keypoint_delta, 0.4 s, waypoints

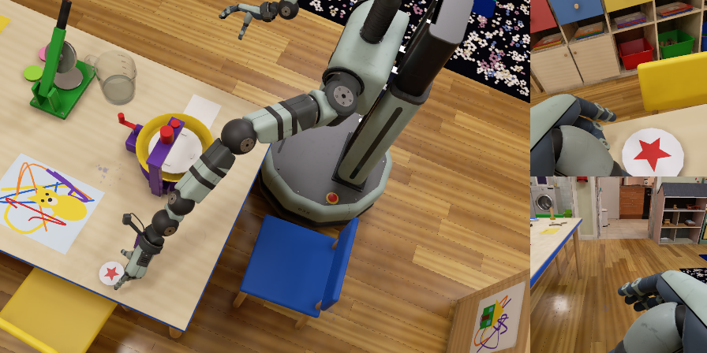R 95 1436 1207, -61 65 -46, -66 -9 74, 81, tips 13 -10 103, 18 89 104, 3 90 105, -11 90 102. L -181 1480 378, -57 82 2, 6 2 100, 61, tips 12 11 103, 13 -90 104, 5 -36 62, -9 -34 56. Camera 2059, 13 90 41, 99 -14 0

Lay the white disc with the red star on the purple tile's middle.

R500500500500500500500500500 L484498502501500506500501497t500500500i500500500m500500500r500500500
